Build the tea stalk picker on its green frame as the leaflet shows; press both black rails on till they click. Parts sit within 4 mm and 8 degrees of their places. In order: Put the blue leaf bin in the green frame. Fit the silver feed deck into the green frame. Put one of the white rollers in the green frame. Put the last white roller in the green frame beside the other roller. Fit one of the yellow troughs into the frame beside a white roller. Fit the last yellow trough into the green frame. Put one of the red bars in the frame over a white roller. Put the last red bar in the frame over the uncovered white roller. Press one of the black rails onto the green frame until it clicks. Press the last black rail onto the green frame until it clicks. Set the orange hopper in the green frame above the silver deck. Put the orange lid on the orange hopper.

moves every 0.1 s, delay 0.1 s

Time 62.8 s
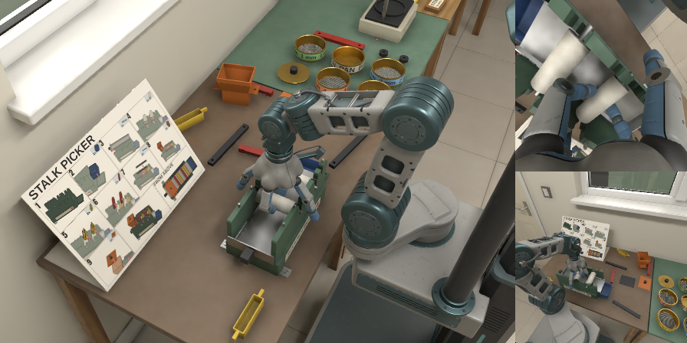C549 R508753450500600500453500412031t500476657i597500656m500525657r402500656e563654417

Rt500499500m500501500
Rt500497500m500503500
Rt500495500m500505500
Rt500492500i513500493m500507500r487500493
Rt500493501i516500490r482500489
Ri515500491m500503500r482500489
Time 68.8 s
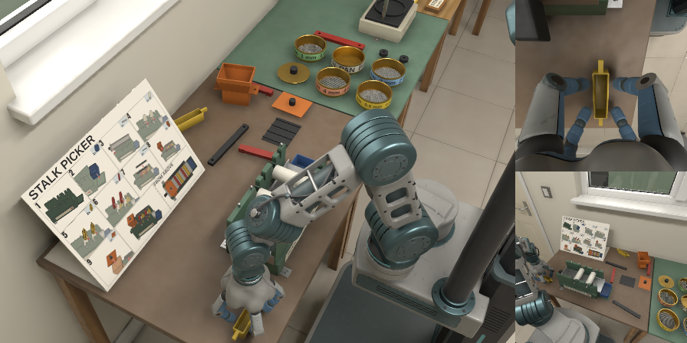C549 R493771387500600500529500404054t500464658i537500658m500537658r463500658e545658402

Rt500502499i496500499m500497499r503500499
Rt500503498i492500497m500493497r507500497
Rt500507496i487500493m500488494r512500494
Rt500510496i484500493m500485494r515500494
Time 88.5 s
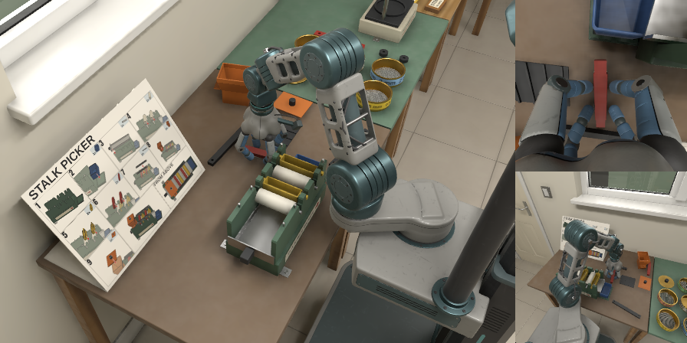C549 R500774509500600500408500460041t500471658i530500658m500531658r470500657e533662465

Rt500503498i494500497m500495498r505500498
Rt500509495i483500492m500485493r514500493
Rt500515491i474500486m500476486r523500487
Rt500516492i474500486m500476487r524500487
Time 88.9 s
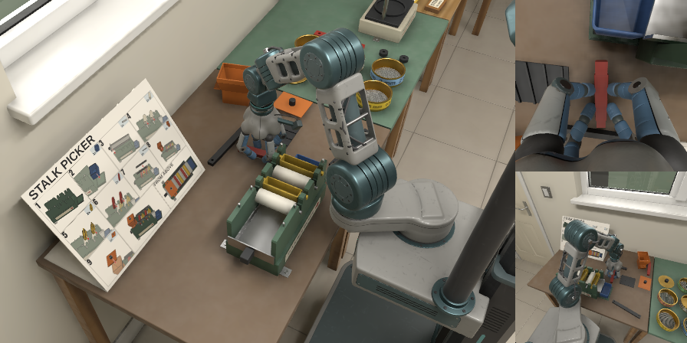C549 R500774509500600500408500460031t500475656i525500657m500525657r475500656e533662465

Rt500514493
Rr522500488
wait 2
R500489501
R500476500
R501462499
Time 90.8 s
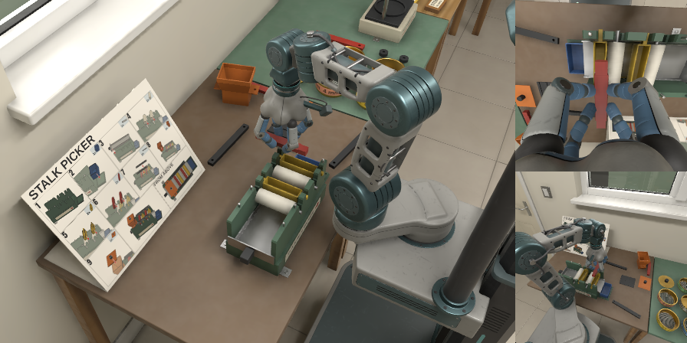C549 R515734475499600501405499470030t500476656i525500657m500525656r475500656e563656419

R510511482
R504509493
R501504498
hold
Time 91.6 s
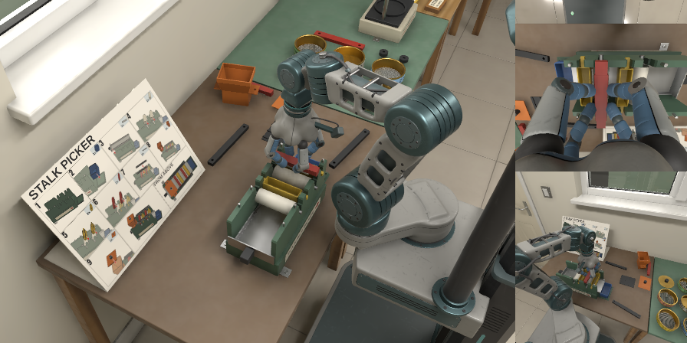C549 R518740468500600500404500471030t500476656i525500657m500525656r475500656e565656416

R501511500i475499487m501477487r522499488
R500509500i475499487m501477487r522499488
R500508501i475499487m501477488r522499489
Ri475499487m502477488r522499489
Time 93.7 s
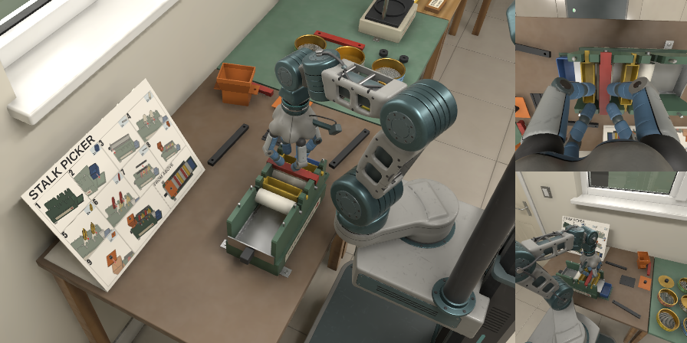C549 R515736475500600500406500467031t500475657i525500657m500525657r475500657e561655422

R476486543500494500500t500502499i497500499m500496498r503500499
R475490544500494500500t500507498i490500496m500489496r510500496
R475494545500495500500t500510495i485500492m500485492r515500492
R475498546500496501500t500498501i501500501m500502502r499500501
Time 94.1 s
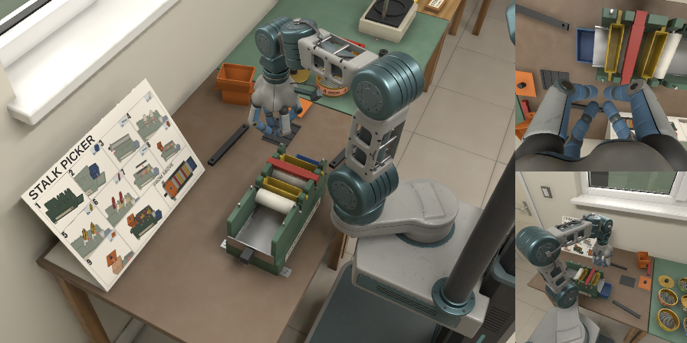C549 R505731493501600500409501459010t500483654i514500652m500512652r487500652e550654439

R474502545500497501500t500502500i496500499m500497499r504500499
R474506545t500492505i512500506m500512506r488500506
R475508545501499501500
R476510545m500510504
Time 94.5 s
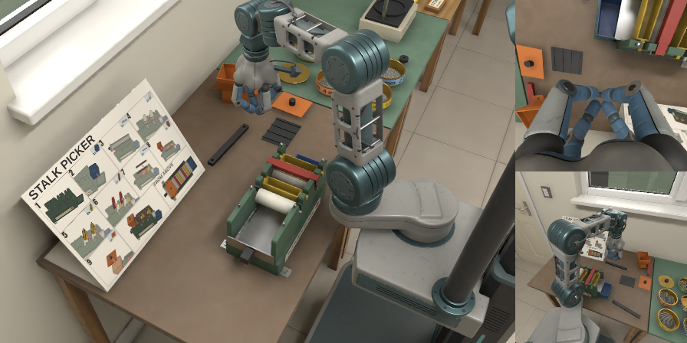C549 R494733513501600499410500456021t500479657i519500656m500519656r481500656e539657459

R477511545i504500502
R479512546501499501500
R481512547501498501500
R483511549501496501500e481525542
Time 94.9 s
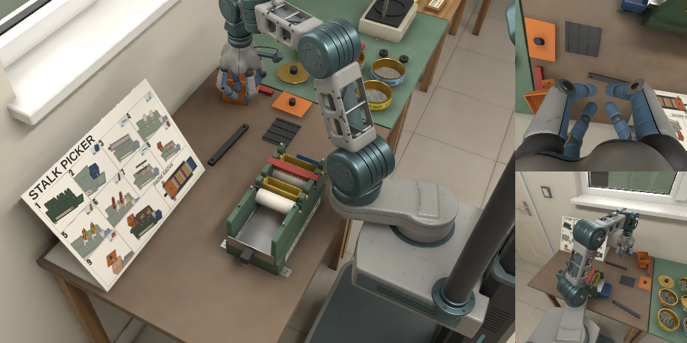C549 R485738533501600500411501455027t500477657i524500658m500523657r477500657e530664477

R486509550500495501500
R489508549500495501500
R492507547501495501500
R494506536501495501500
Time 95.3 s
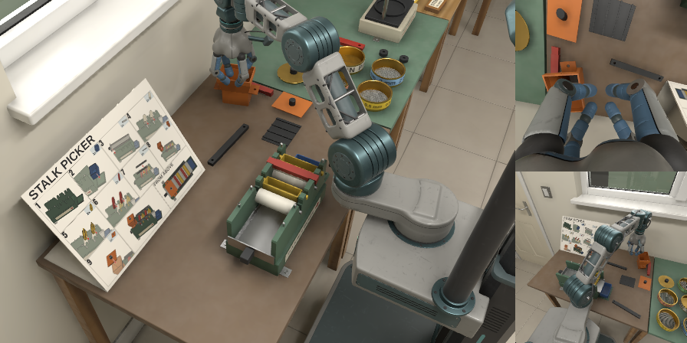C549 R480742553501600499415500448027t500477657i524500658m500523657r477500657e524677497

R496505524501496501500
R499502512
hold
hold
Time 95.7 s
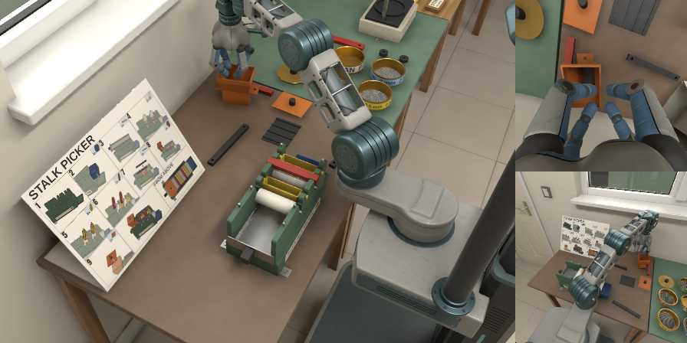C549 R480743560500600500417500445027t500477657i524500658m500523657r477500657e524682503

hold
R500507501
R501514501
R501519501
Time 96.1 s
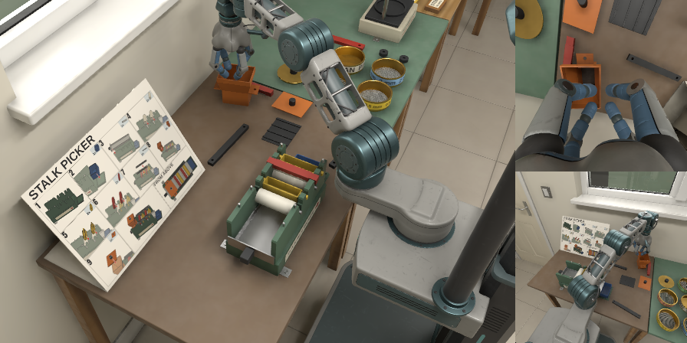C549 R480746560500600500416500445027t500477657i524500658m500523657r477500657e524682503

R501520500
R500518500
R500515500
R500509500
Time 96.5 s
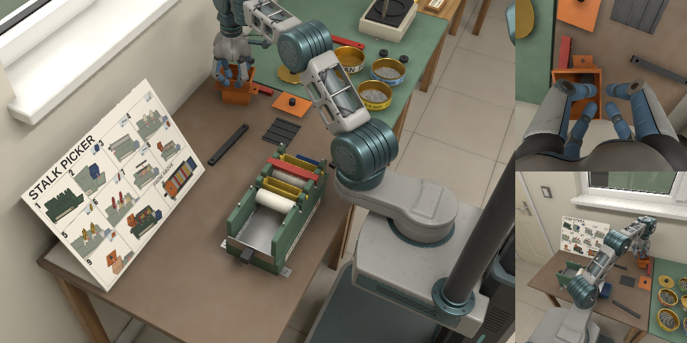C549 R480754560500600500416500445027t500477657i524500658m500523657r477500657e523683503

hold
hold
Rt500505500i495500500m500496500r504500500
hold
Rt500505500i495500500m500496500r505500500
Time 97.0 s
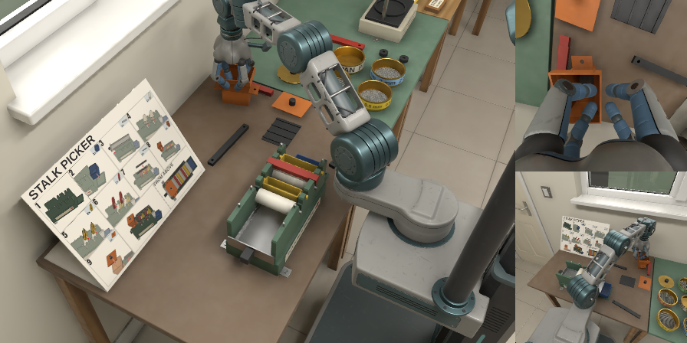C549 R480754560500600500416500445024t500479658i522500658m500522657r478500657e523683503

Rt500505500i495500500m500496500r505500500
Rt500505500i495500500m500496500r505500500
Rt500505500i495500500m500496500r505500500
Rt500505500i494500500m500496500r505500500
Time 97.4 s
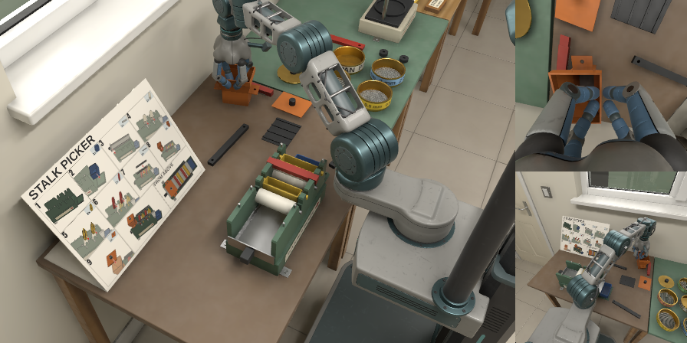C549 R480754560500600500416500445013t500485658i516500658m500517657r484500657e523683503

Rt500501500i499500500m500496500r505500500
Rm500496500r501500500
Rt500502499i497500499m500499500r502500499
Rt500510495i486500493m500491494r511500494
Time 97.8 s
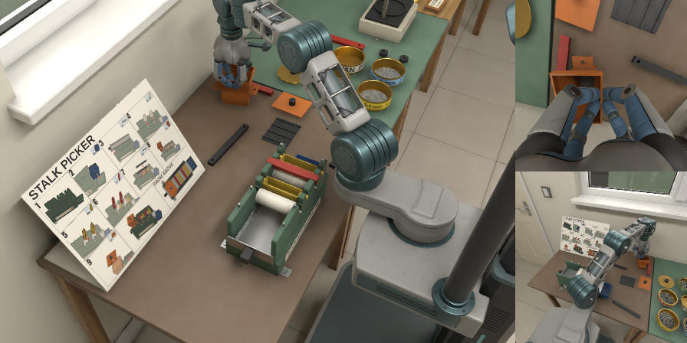C549 R480754560500600500416500445009t500486658i515500658m500514658r486500658e523683503

Rt500516492i477500487m500481489r521500488
Rt500519489i472500482m500475484r527500483
hold
Rr524500484
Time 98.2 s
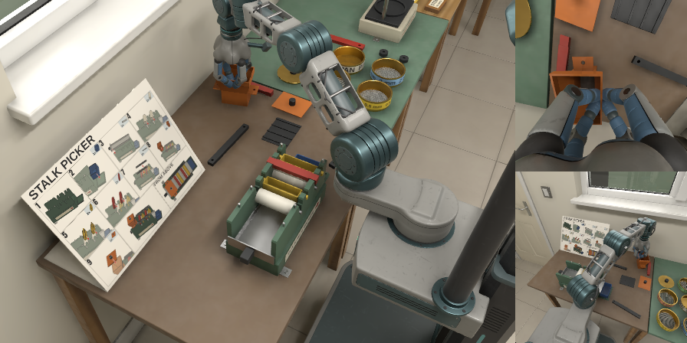C549 R480754560500600500416500445004t500489657i512500657m500512656r489500657e523683503

Rm500477485
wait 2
R498498496
R495496491
R491496484
R490499481
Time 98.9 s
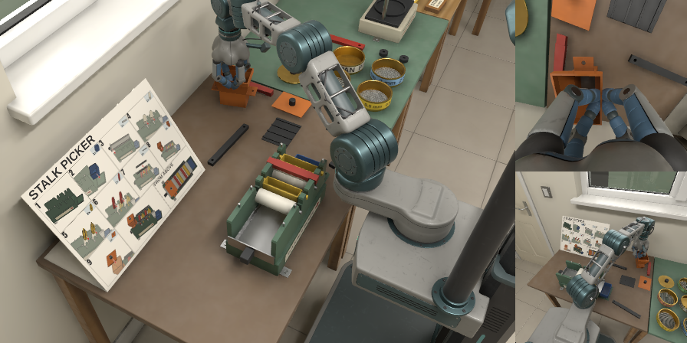C549 R478753557500600500416500445004t500489657i512500657m500512656r489500657e522681500

R492501483
R495502489
R497502495
hold
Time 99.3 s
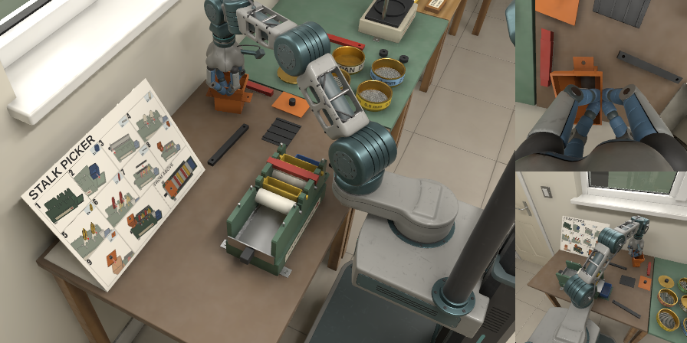C549 R475754551500600500416500445004t500489657i512500657m500512656r489500657e521680496

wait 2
Rt500509495i486500492m500488493r513500492
Rt500501500i501500500m500501500r500500501
Rt500498500i502500500m500502500r498500500
Rt500496500i504500500m500504500r496500500
Rt500490499i509500499m500509500r490500499
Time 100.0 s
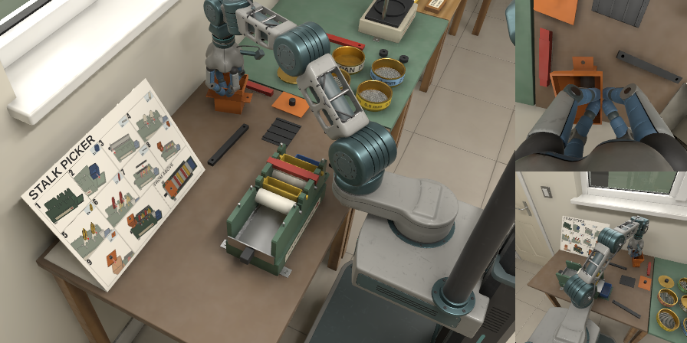C549 R475754551500600500416500445009t500487658i515500658m500515657r486500657e521680496

Rt500489499i510500499m500511500r489500499
Rt500492500i507500500r493500500
Rt500498500i502500500m500502500
R500494500m500499501r500500501
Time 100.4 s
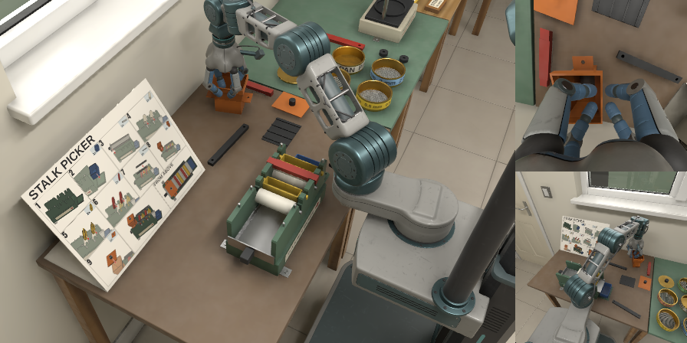C549 R475754551500600500416500445029t500477657i523500657m500524657r477500657e521680496

R500484500t500501500
R506478508500503500500t500497500i503500500m500502500r497500500
R517478521500509500500m500503500
R527483533499513500500t500491500i509500500m500509500r491500500
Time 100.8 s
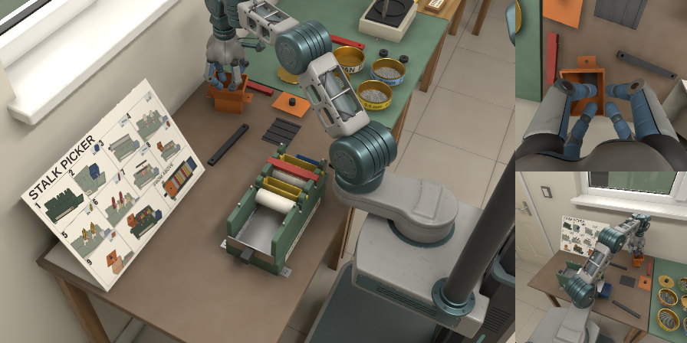C549 R478746555500600501413500450031t500475657i525500657m500525657r475500657e523679499

R533489539499514500500
R533499542500513500500t500491500i510500500m500509500r491500500e513515528
R528511542500510500500m500506500r494500500
R519526537500508500500
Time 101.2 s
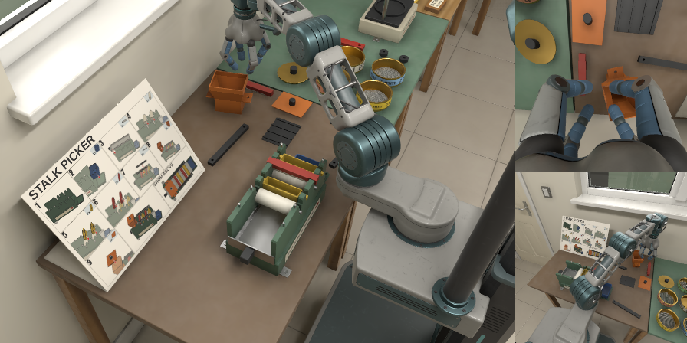C549 R491745572500600500406500467050t500465657i534500657m500534657r466500657e529685511

R510539529500505500500
R503540517500503500500
R500532508501501500500
R500520503
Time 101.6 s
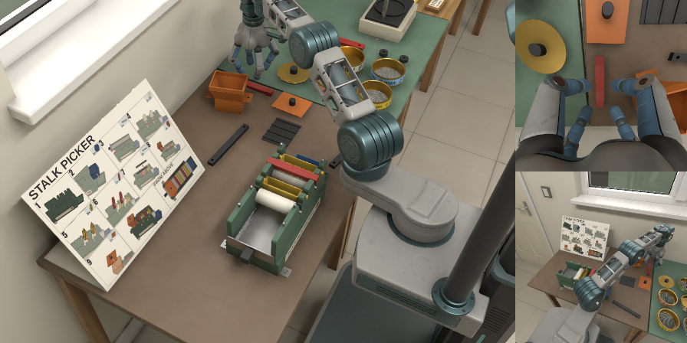C549 R494761581500600499404500472052t500464657i536500657m500536658r464500658e530694519

hold
hold
hold
R500500500
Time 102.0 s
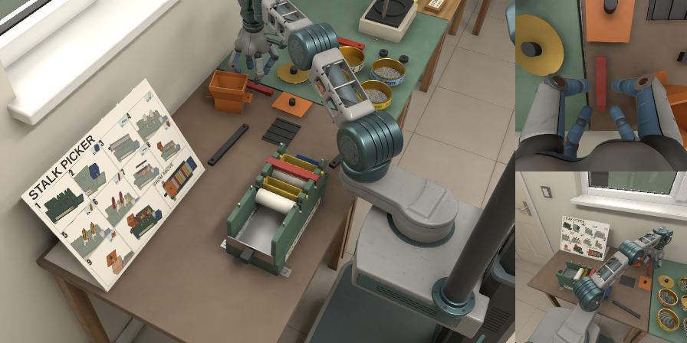C549 R494763581500600500404500472052t500464657i536500657m500536658r464500658e530694518

R500504500
R500510500
R500516500
R500520499
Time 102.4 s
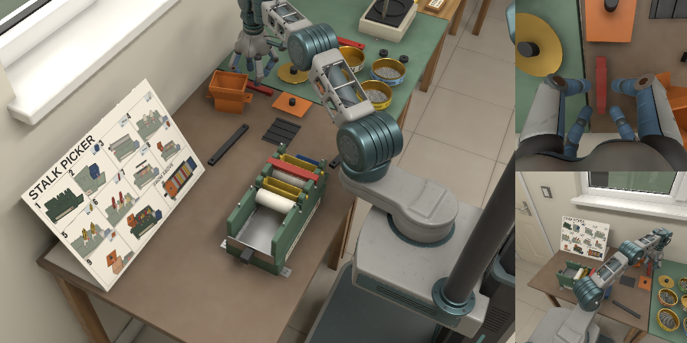C549 R494767581500600500404500472052t500464657i536500657m500536658r464500658e530695518

R500520500
R500517500
R500511500
hold
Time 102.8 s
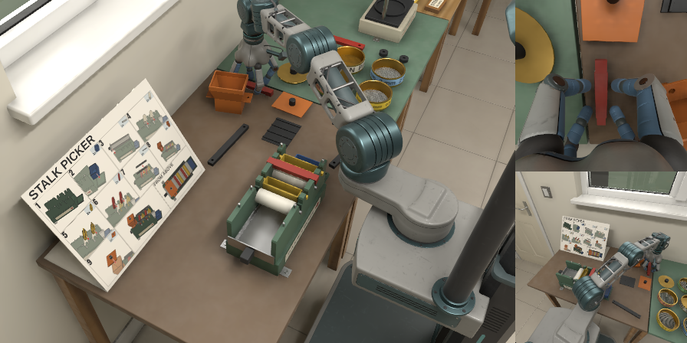C549 R494774581500600500404500472052t500464657i536500657m500536658r464500658e529697519

hold
R500500500
Rt500511501i489500500m500488500r512500500
hold
Rt500512500i488500500m500488500r512500500
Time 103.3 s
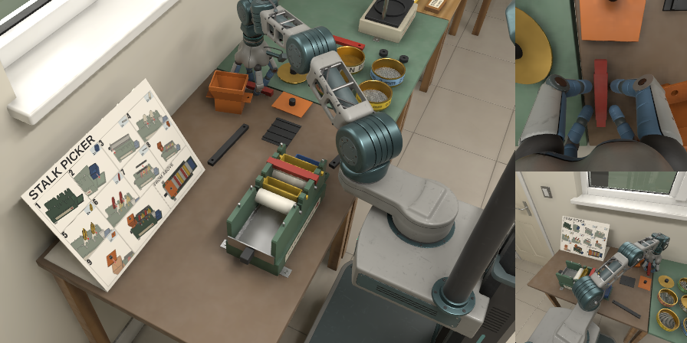C549 R494774581500600500404500472037t500472658i529500657m500528658r472500658e529697519

Rt500502499i496500499m500496499r504500499
Rt500507495i488500494m500487493r513500493
Rt500514492i478500488m500477487r523500487
Rt500516492i475500487m500474486r526500486
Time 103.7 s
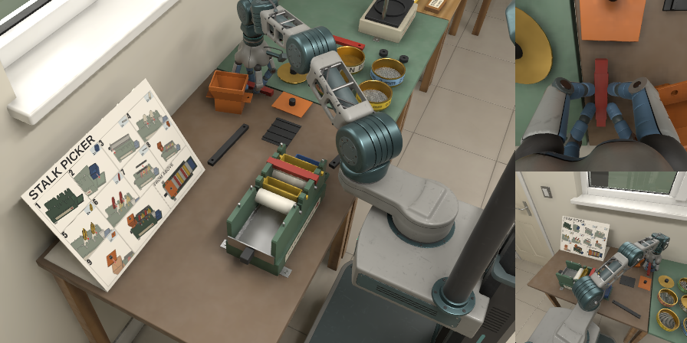C549 R494774581500600500404500472031t500475656i526500656m500525657r475500657e529697519

Ri477500488
Rr524500487
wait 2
R500489500
R500477499
R501463497
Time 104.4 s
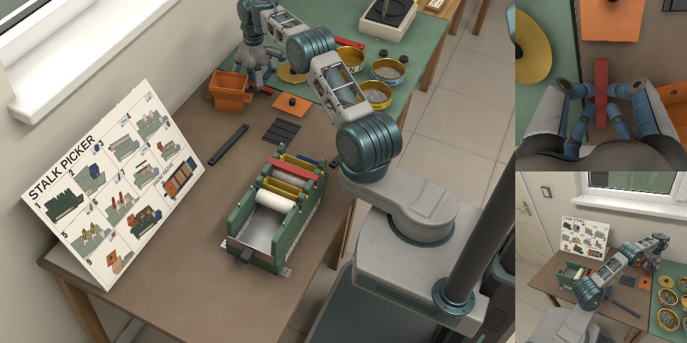C549 R494771581500600500404500472030t500476656i525500656m500525657r475500656e529695518

R501454493e502484492
R502451485e502477485
R503455476e502471477
R506462466e503466467
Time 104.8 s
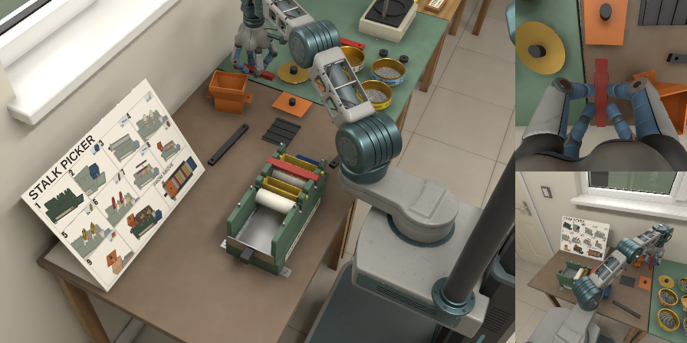C549 R495752577500600501404500472030t500476656i525500656m500525657r475500656e531685512

R507471458
R507480451499501499500
R508487449
R509493447
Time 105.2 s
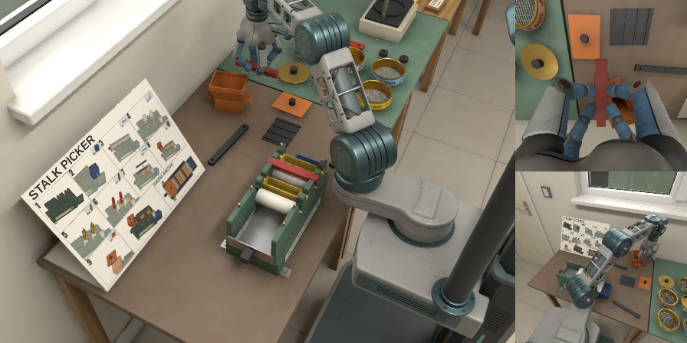C549 R497741558500600500404500473030t500476656i525500656m500525657r475500656e533671492

R509495447500501500500
R508496447
R508495447
R509494447499500499500
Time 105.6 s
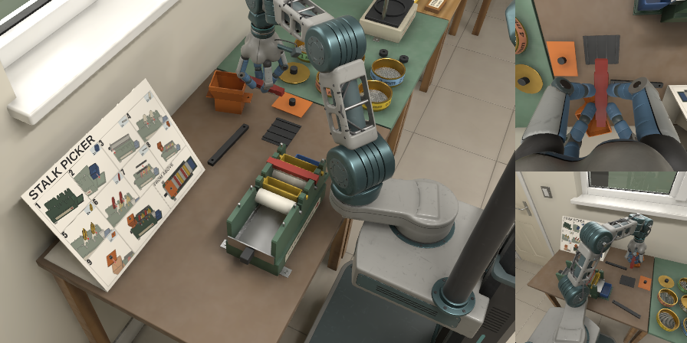C549 R501739535499600501404499474030t500476656i525500656m500525657r475500656e538661471

R509493448
R508492448
R507492448
R507492448
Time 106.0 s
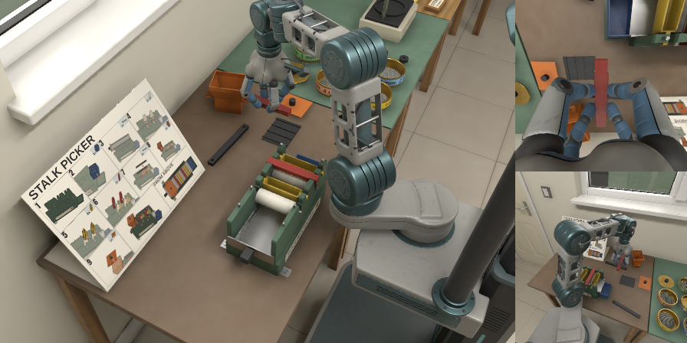C549 R504736513499600501404500474030t500476656i525500656m500525657r475500656e544656451

R507492448499499499500t500513494m499475486
R507493447
R506494447e518498458
R505496447
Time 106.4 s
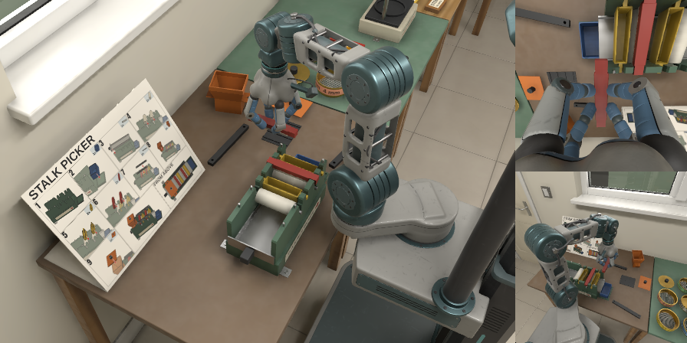C549 R507733490500600501404500473030t500475656i525500656m500525656r475500656e553654432

R503498447
R503500448499499500500
R502502448
R501505449500499500500
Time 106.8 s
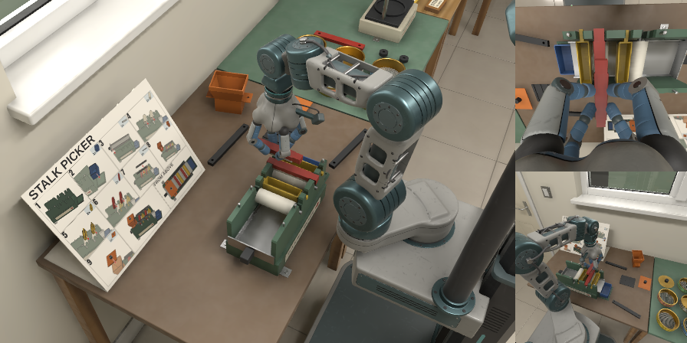C549 R508732467500600500404500472030t500475656i525500656m500525656r475500656e562655418

R500507453
R500509466
R499511482
R499508494
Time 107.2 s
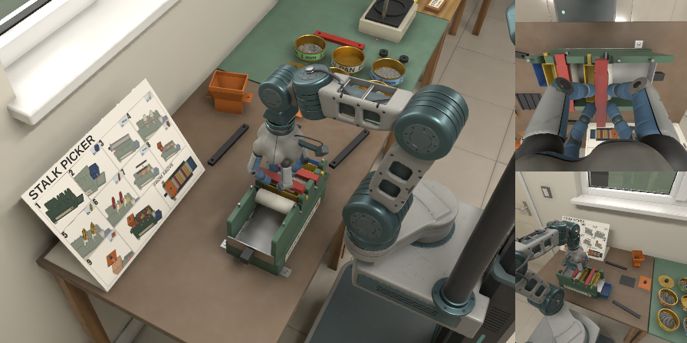C549 R508736450500600501404500472030t500475656i525500656m500525656r475500656e569655413

hold
hold
hold
hold
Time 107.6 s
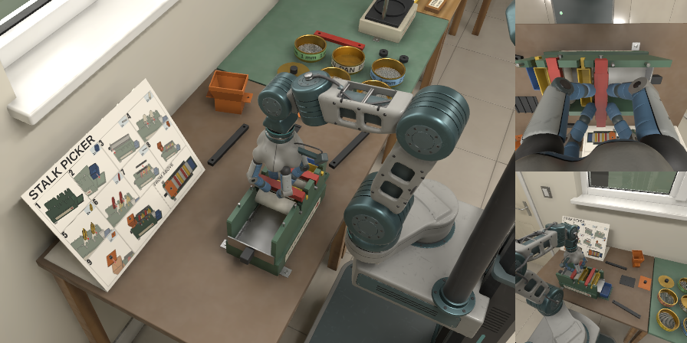C549 R508737449500600500404500472030t500475656i525500656m500525656r475500656e568655413

hold
R500507500500499500500
R500515501
R500515501i477500488m499475487
R500511500t500513495m499475487
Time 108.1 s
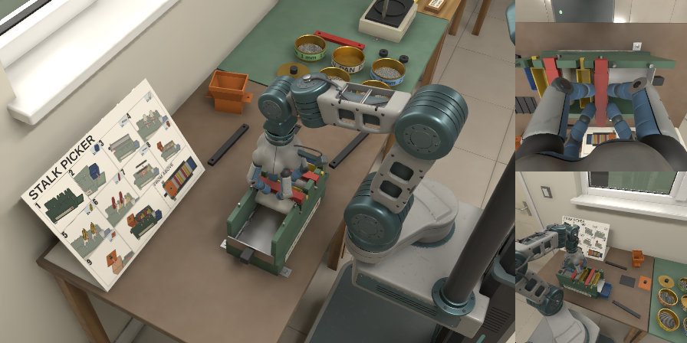C549 R508741449500600500404500471030t500475656i525500656m500525656r475500656e567655414

R500509500m499475487r525500487
R500508500m499475487
Rm499475486
Rm499475486
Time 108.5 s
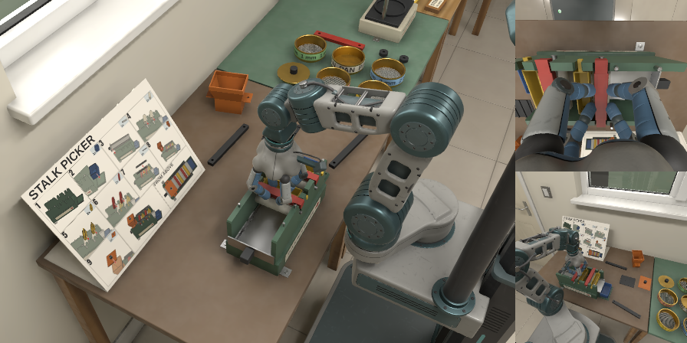C549 R508745449500600500404500471030t500475656i525500656m500525657r475500657e566655414

Rm499475486
Rm499475486
Rt500510496i482500492m499481491r519500491
Rt500503498i494500497m500493497r507500497
Rt500499500i501500500m500501500r499500500
Rt500497500i503500500m500503500r497500500
Rt500495500i505500500m500505500r495500500
Rt500494500i506500500m500506500r493500500
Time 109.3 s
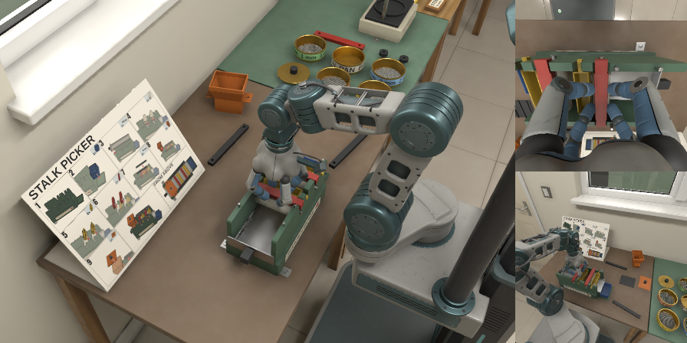C549 R508745449500600500404500471038t500472656i529500657m500528657r472500657e566655414

Rt500494501i507500501m500506500r494500500
Rt500497501i503500501
R500499500m500502501
R500491501
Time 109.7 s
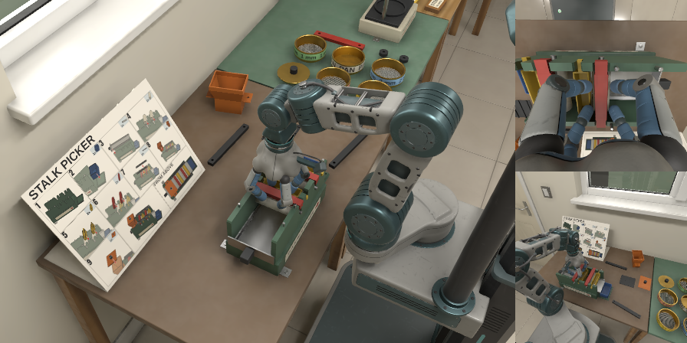C549 R508745449500600500404500471048t500467657i534500657m500534657r466500657e566655414

R500482503500502500500
R498476511500508500500
R495475519500514500500
R494477524499517499500
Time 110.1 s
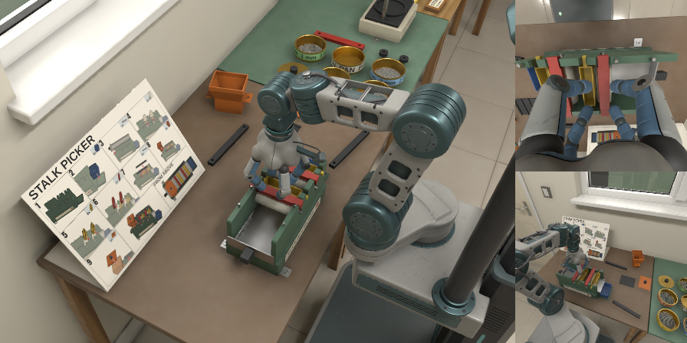C549 R507736454500600500402500481049t500467657i534500657m500534658r466500657e566655415

R494479525499518499500r501500500
R493482526500518500500
R492485526501518500500t500499500i501500500r500500501
R492489527500518500500
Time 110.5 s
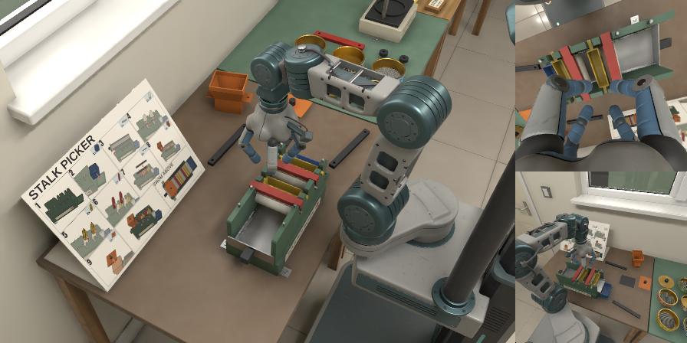C549 R504728465500600500400500508049t500467657i534500657m500534658r467500657e560654420

R491493527500518500500
R490498528500518500500
R488504528500518501500
R487510529500518501500
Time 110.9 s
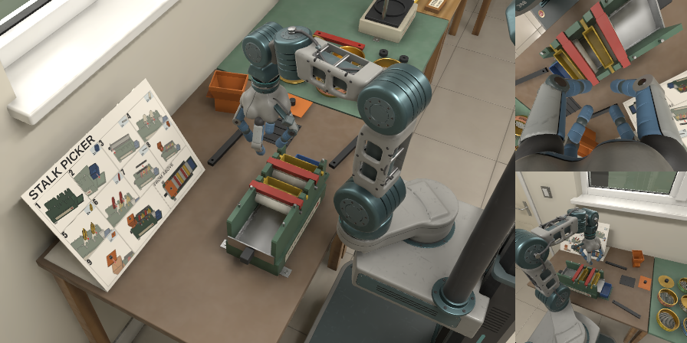C549 R500726476500600500406500535049t500466657i534500658m500534658r466500658e553654428

R487514530501518500500
R486519529501517500500
R485523529500517500500
R484526529500518501500
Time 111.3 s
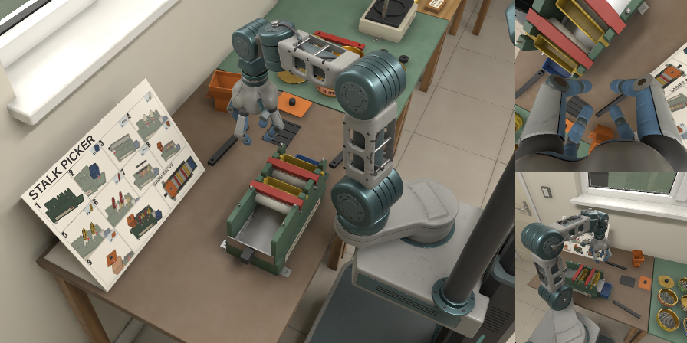C549 R494734489501600499419501558049t500466657i534500658m500534658r466500658e544655440

R484527529501518501500
R485527527501518501500
R484527527501518501500
R485526526500517501500e479516524
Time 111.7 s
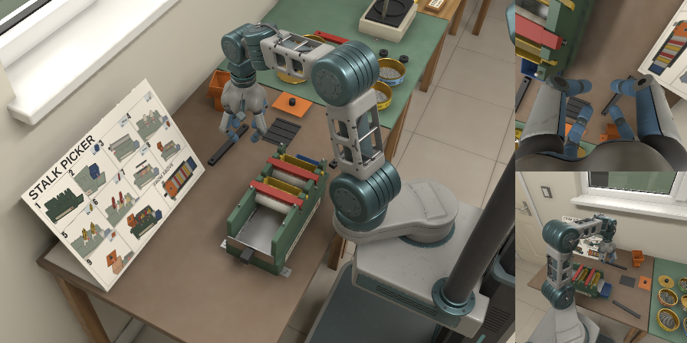C549 R487746501500600500437500578049t500466657i534500658m500534658r466500658e535659451

R486524525500517500500e481516523
R486523524501518500500
R486523524501518501500
R487522522500517501500
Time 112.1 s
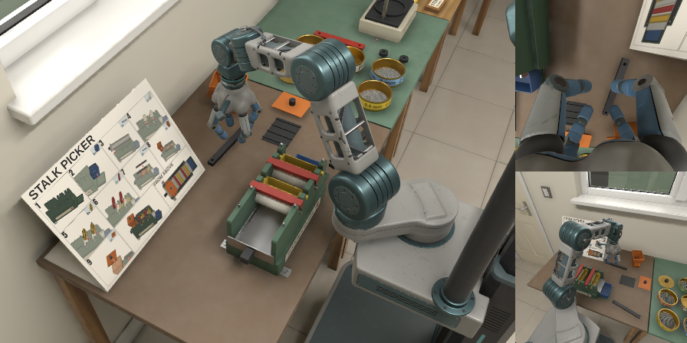C549 R481756512501600500460501592049t500466657i534500658m500534658r466500658e527666462

R487520520500516501500
R490517516501513500500
R494512511501508500500
R497505505500504501500
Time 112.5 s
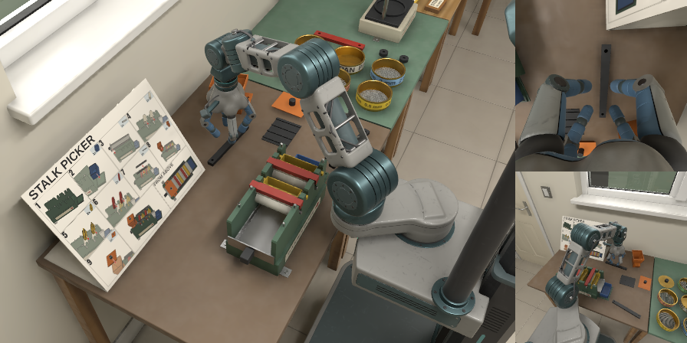C549 R477764519501600500478500598049t500466657i534500658m500534658r466500658e522672469

hold
R500500500
hold
hold
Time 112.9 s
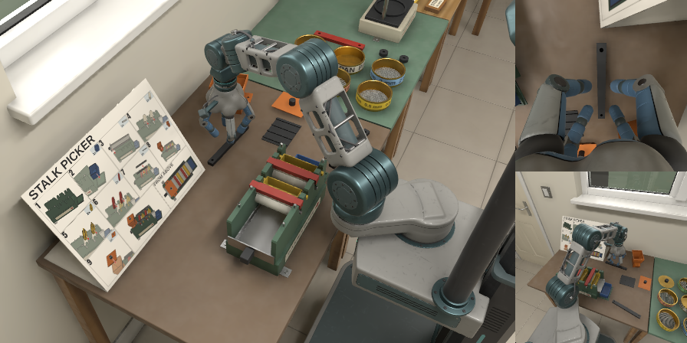C549 R477764519500600500479500598049t500466657i534500658m500534658r466500658e522672470

hold
R500506500
R500513500
R500520500
R500522500
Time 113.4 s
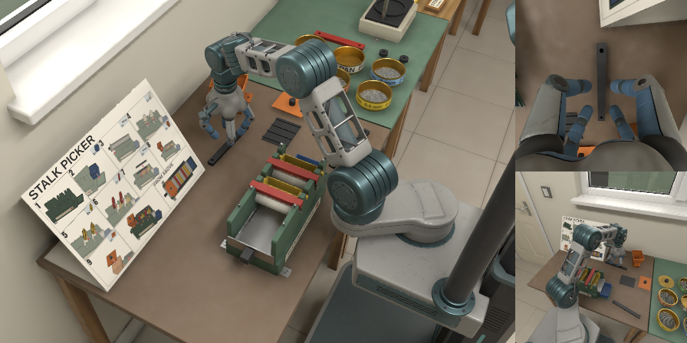C549 R477768519500600500479500598049t500466657i534500658m500534658r466500658e521674471

R500520500
R500515500
R500508500
hold
